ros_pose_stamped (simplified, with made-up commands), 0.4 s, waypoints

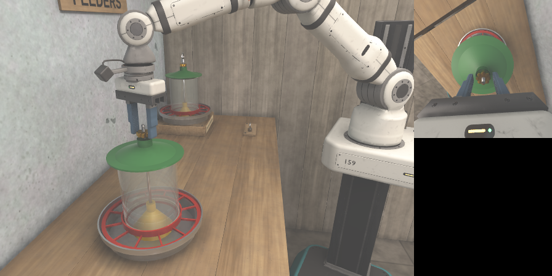R 577 -451 1061, 1 -2 -100, 1 -100 2, 44. Base. Camera 1032 21 1296, -78 -51 -37, -54 84 -1
pose: {position: {x: 0.5770, y: -0.4514, z: 1.0614}, orientation: {x: 1.000, y: 0.003, z: 0.004, w: 0.008}}
gripper: {position: 0.0442}
base: {forward: 0.0000, left: 0.0000, turn_left: 0.000}

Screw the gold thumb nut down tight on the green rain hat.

pose: {position: {x: 0.5775, y: -0.4517, z: 1.0614}, orientation: {x: 0.897, y: 0.442, z: -0.001, w: 0.009}}
base: {forward: 0.0001, left: 0.0000, turn_left: 0.000}
